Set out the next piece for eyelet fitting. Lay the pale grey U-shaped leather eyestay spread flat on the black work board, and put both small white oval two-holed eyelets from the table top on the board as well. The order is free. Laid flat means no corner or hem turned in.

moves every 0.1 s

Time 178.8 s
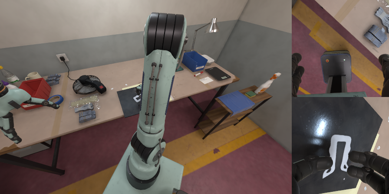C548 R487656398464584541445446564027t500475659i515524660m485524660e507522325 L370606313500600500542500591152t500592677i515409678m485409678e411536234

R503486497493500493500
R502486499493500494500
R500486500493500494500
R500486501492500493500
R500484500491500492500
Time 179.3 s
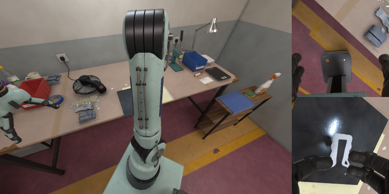C548 R488649397475592529439462570027t500475659i515524660m485524660e496519318 L370606313500600500542500591152t500592677i515409678m485409678e411536235

R500483499491500492500e477499494
R500489499494500495500e487500497
Re497501500
hold
hold
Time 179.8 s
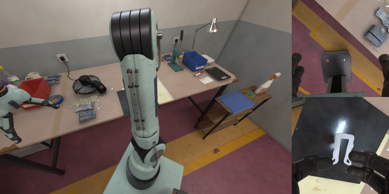C548 R489645397481596522437470572027t500475659i515524660m485524660e490519317 L370606313500600500542500591152t500592677i515409678m485409678e411536234

hold
R499499501
R498498504501500501500
R497497507503500501500
R495496510504501502500
R493494514505501503500
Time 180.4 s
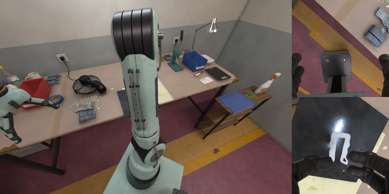C548 R487644400479594526438467571027t500475659i515524660m485524660e491519317 L370606313500600500542500591152t500592677i515409678m485409678e411536234

R492493518507501503500
R490491521508501504500
R490489522509501504500e505500501
R490487525510502504500e504500501
R491486527511503504500
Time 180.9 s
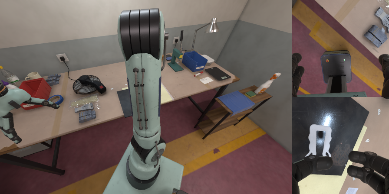C548 R482639412474588539442453567027t500475659i515524660m485524660e494519317 L370606313500600500542500591152t500592677i515409678m485409678e411536234

R492485528511504504500
R494484529511505504500
R494483529511505503500
R496484529510506503500
R499484528510507503500
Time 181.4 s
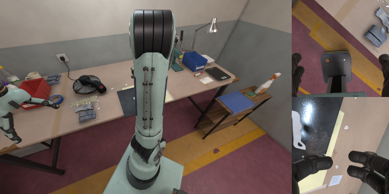C548 R479630427473577557451438561027t500475659i515524660m485524660e500520319 L370606313500600500542500591152t500592677i515409678m485409678e411536234

R502486526509508502500
R503488523507509501500
R504490520505510500500
R505493517503510500500
R505497514501510500500
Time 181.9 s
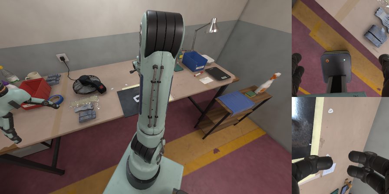C548 R481625439482570569462431561027t500475659i515524660m485524660e505521323 L370606313500600500542500591152t500592677i515409678m485409678e411536234

R505501511499509499500
R502504507497508498500
R498507503494506498500
R493509501493503498500
R489511499493500497500
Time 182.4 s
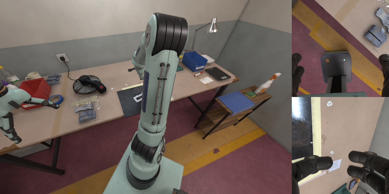C548 R481629442493575566469436570027t500475659i515524660m485524660e509524329 L370606313500600500542500591152t500592677i515409678m485409678e411536234

R484511499492498496500
R480511497492496497500e504508517
R478511495492494497500e501508516
R474512493491493497500e499509517
R473513491490493497500e499510518
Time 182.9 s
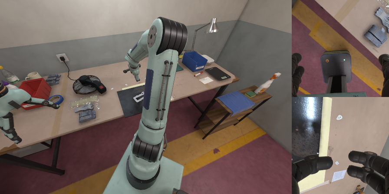C548 R471635440493584553459449576027t500475659i515524660m485524660e511528337 L370606313500600500542500591152t500592677i515409678m485409678e411536234

R474511490490492498500e498509516
R474510489491492499500e497508515
R473509487491492499500e496508514
R474509487491492499500e496508513
R476507486492492500500e496507511
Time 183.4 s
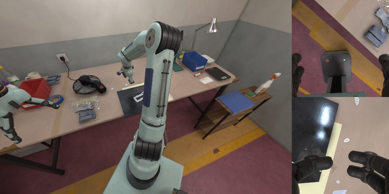C548 R457640434489592537447463576027t500475659i515524660m485524660e509532345 L370606313500600500542500591152t500592677i515409678m485409678e411536234

R478506486492492500500e496506510
R479505487493493501500e495506509
R481505488494494501500
R484504489495494500500
R487502491496495500500
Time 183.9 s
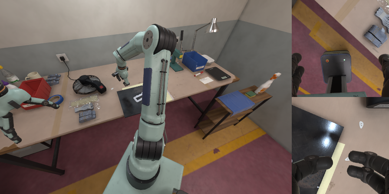C548 R446643427485596524438472573027t500475659i515524660m485524660e507535349 L370606313500600500542500591152t500592677i515409678m485409678e411536234

R489502492496496501500
R492501494497498501500
R496500497498499500500
R498500499
hold
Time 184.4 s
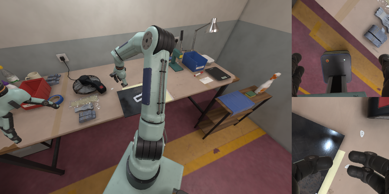C548 R443644424484597519435475572027t500475659i515524660m485524660e507537351 L370606313500600500542500591152t500592677i515409678m485409678e411536234

R500500500
hold
R500500500
R493504504499499499500
R483510510498497498500
R471517517496496496500
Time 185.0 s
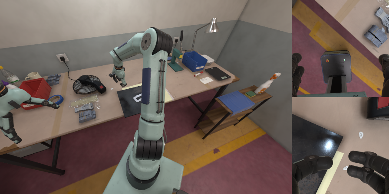C548 R439646426484597517433477571027t500475659i515524660m485524660e505540356 L370606313500600500542500591152t500592677i515409678m485409678e411536235

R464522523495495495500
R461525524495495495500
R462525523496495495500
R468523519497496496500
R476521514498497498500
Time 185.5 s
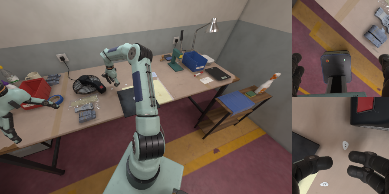C548 R421658437492599507426490566027t500475659i515524660m485524660e487561374 L370606313500600500542500591152t500592677i515409678m485409678e411536234

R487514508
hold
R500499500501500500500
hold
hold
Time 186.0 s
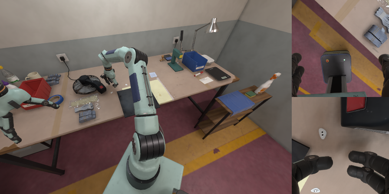C548 R418662440493600506425491565027t500475659i515524660m485524660e483566376 L370606313500600500542500591152t500592677i515409678m485409678e411536235

hold
R502498491500505500500
R504496483500511500500
R505494477500514500500
R506495476500514500500
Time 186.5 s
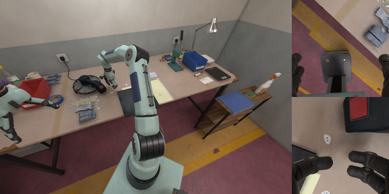C548 R419661434493600507434490574027t500475659i515524660m485524660e485560373 L370606313500600500542500591152t500592677i515409678m485409678e411536235

R506501478500512500500
R505506481500510500500
R502505489
R500501496499502500500
hold
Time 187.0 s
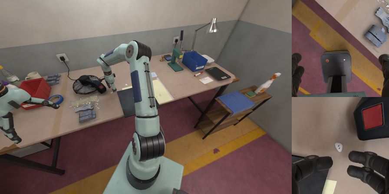C548 R421662426494600508445490583027t500475659i515524660m485524660e487555369 L370606313500600500542500591152t500592677i515409678m485409678e411536235

hold
R496511497
R492521494
R492524495
R495520497
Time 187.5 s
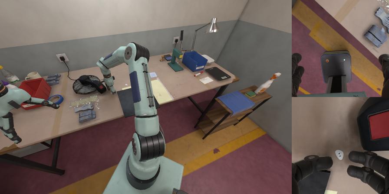C548 R418669424495600507445491583027t500475659i515524660m485524660e485558371 L370606313500600500542500591152t500592677i515409678m485409678e411536234

R498516498
R499512498
R500508500
hold
Rt500498503
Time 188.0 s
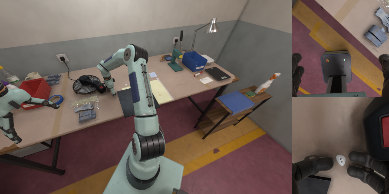C548 R418672424495600507445491583025t500476656i515524660m485524660e483560373 L370606313500600500542500591152t500592677i515409678m485409678e411536235

Rt500498504
Rt500500504i500498500m500498500
Rt500503503i500495500m500495500
hold
R499507501i500495500m500495500
Rt500501502i500495500m500495500
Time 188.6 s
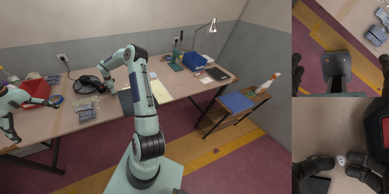C548 R418672424495600507446491583017t500479656i515519660m485519660e483560373 L370606313500600500542500591152t500592677i515409678m485409678e411536235

Ri500495500m500495500
Rt500501502i500495500m500495500
Rt500502503i500495500m500495500
Ri500495501m500495501
Rt500502503i500495501m500496501
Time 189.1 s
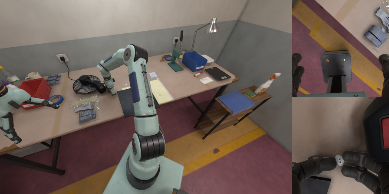C548 R418672424495600507445491583007t500482656i515512660m485512660e483560373 L370606313500600500542500591152t500592677i515409678m485409678e411536235

Rt500502502i500495500m500495500
Rt500503502m500496500
Rt500498502i500499500m500499500
Rt500501501i500498499m500498499
Rt500503499i500496497m500496497
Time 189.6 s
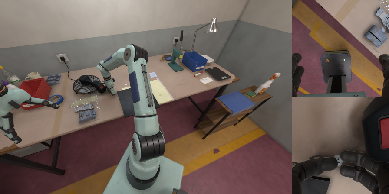C548 R417672424494600508445491583003t500484657i515509660m485509660e483560373 L370606313500600500542500591152t500592677i515409678m485409678e411536235

Rt500505498i500495497m500495497
hold
Rt500505499i500495498m500495498
hold
hold
R500502501
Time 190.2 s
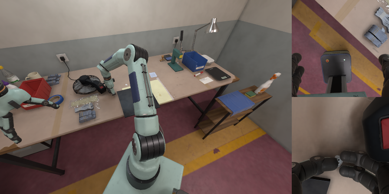C548 R417672424494600508445491583001t500485656i515508659m485509659e483560373 L370606313500600500542500591152t500592677i515409678m485409678e411536235

R501498501
R501494501
R501490500
R503486499500500499500
R506485499499500499500
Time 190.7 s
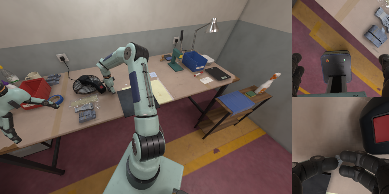C548 R419668424495600507445491583001t500485657i515508660m485508660e484558371 L370606313500600500542500591152t500592677i515409678m485409678e411536234

R511484499498500499500
R514485499498500498500
R510490499
R504496499499500499500
hold
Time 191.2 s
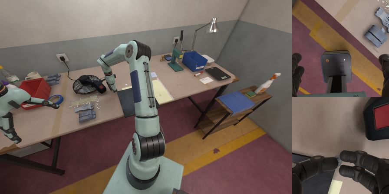C548 R423663423497600505445494583001t500485657i515508660m485508660e487554369 L370606313500600500542500591152t500592677i515409678m485409678e411536234

R500501500
hold
hold
R510500497499493500500e511498500
R521499494499486499500e518495498
R528499493499482498500
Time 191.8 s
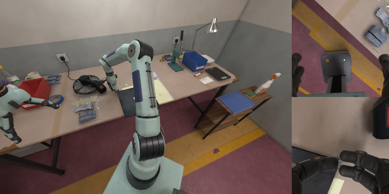C548 R428663422497600504437496578001t500485657i515508660m485508660e490554369 L370606313500600500542500591152t500592677i515409678m485409678e411536234

R527499492499482498500
R526499492498482499500
R526499493498482499500
R528502493498483498500
R527505492499485498500
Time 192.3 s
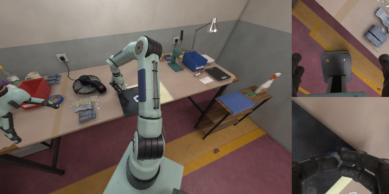C548 R442663418499600501415499553001t500485657i515508660m485508660e499549365 L370606313500600500542500591152t500592677i515409678m485409678e411536234

R521511493499490499500
R513515496
R506516499
R503513499
R501506499t500506497m500496499
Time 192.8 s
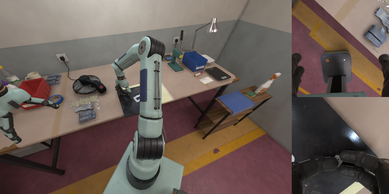C548 R448670416500600500411500545001t500485657i515508660m485508660e502550365 L370606313500600500542500591152t500592677i515409678m485409678e411536234

R500501500500500500500
R500500500
hold
Rt500504497i500496498m500497498
Rt500501499i500499499m500499499
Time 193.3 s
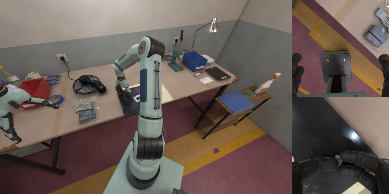C548 R448670416500600500411500545001t500485657i515508660m485508660e502550366 L370606313500600500542500591152t500592677i515409678m485409678e411536234

Rt500499500i500501500m500501500
hold
Rt500498500i500502500m500502500
hold
Rt500496500i500504500m500504500
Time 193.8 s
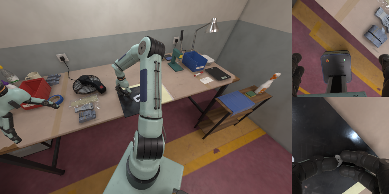C548 R448670416500600500411500545004t500483657i515509660m485509660e502550366 L370606313500600500542500591152t500592677i515409678m485409678e411536234

Rt500494500i500509500m500511500
Rt500491501i500514500m500516500
Rt500491501i500513500m500515500
Rt500494501i500508500m500507500
Rt500498501
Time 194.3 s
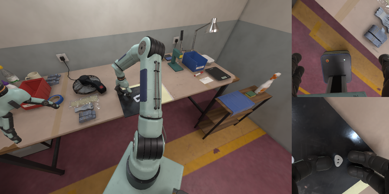C548 R448670416500600500411500545029t500473658i515524660m485525660e502550366 L370606313500600500542500591152t500592677i515409678m485409678e411536234

Rt500501501
hold
Rt500502500
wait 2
R500490500
R500480501500499500500
R499476505500494500500
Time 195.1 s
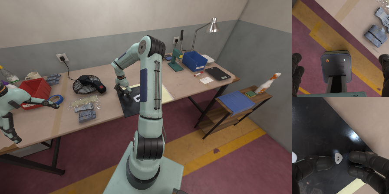C548 R449666416500600500410500545028t500475658i515524660m485525660e502548364 L370606313500600500542500591152t500592677i515409678m485409678e411536234

R499480511499488501500
R499486516499484501500t500499500
R499492518499482501500e504510510
R498495518499481501500
R499496519499481501500
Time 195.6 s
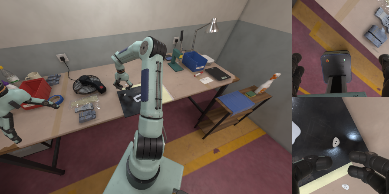C548 R448659424499600498402499517029t500474658i515524660m485525660e503551367 L370606313500600500542500591152t500592677i515409678m485409678e411536234

R498497519499481502500
R498498519499481502500
R499498519500480502500
R498498519500480502500
R498497519500481502500
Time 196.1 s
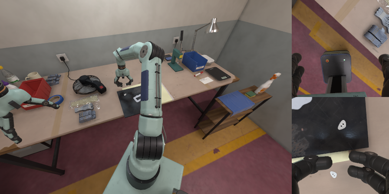C548 R447658434496600496402495481029t500474658i515524660m485525660e502558372 L370606313500600500542500591152t500592677i515409678m485409678e411536234

R498498519500481502500
R499499520500481502500
R499500520500481502500
R498503520500481502500
R498505521501481502500
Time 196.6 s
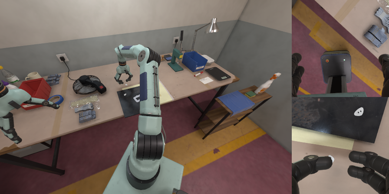C548 R446658445494600493415492448029t500474658i515524660m485525660e499567378 L370606313500600500542500591152t500592677i515409678m485409678e411536234

R498510522501482502500
R499513521501484502500
R499510513500490501500
hold
hold
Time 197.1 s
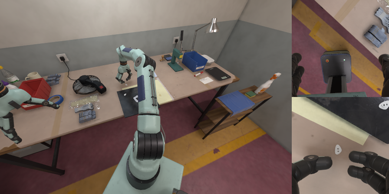C548 R446662453493599492429489431029t500474658i515524660m485525660e495577383 L370606313500600500542500591152t500592677i515409678m485409678e411536234

hold
R503510498t500502500i500499500m500499500
R506521497t500501500e512506502
R507524497t500504498i500497499m500497499
R505520498t500499500i500500501m500500501
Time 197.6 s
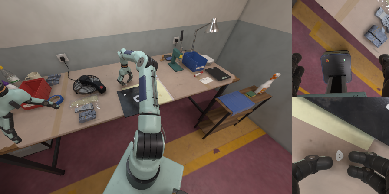C548 R448669452493599492429490431026t500475658i515523660m485524659e498579384 L370606313500600500542500591152t500592677i515409678m485409678e411536234

R502516498t500502499i500498500m500498500
R501512499t500499501i500500501m500500501
R500508499t500500501i500499500m500499500
Rt500499503i500501500
Rt500498504
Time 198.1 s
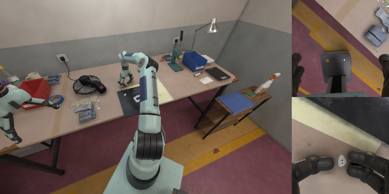C548 R448673452494600493428491431023t500478655i515523660m485523660e498580384 L370606313500600500542500591152t500592677i515409678m485409678e411536235

Rt500497505
Rt500498504i500498500m500499500
Rt500502503i500495500m500495500
hold
Ri500495500m500495500
Rt500501502i500495500m500495500
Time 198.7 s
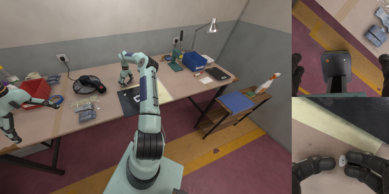C548 R449673452494600494428491431015t500480656i515518660m485518660e498580384 L370606313500600500542500591152t500592677i515409678m485409678e411536235

Ri500495500m500495500
Rt500501502i500495500m500495500
Rt500502502i500495500m500495500
Ri500495500m500495500
Rt500502502i500495500m500496500
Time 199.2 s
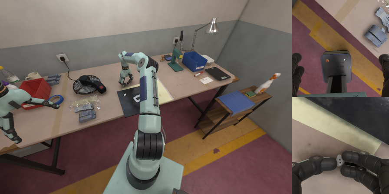C548 R448673452494600493428491431005t500483656i515511660m485510659e499580384 L370606313500600500542500591152t500592677i515409678m485409678e411536235

Rt500502503i500496501m500496501
Rt500502503i500497501m500497501
Rt500503503
Rt500500501i500499499m500499499
Rt500502499i500496497m500497497
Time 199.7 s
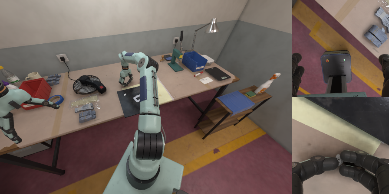C548 R448673452493600493428491431001t500485657i515508660m485509660e499580384 L370606313500600500542500591152t500592677i515409678m485409678e411536235

Rt500504497i500494496m500495496
hold
R499506499t500506499m500494498
hold
hold
